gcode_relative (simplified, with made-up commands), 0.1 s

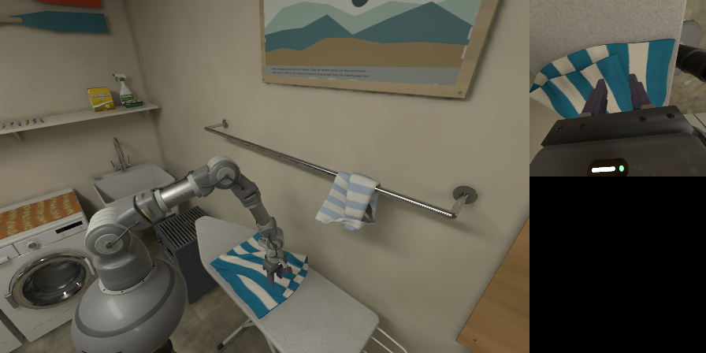R 204 -474 976, 0 1 -100, -71 71 1, 40. Camera -493 -482 1831, 89 5 -46, 3 -100 -3

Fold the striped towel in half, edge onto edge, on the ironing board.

G91 G1 X-0.4 Y-0.5 Z0.1
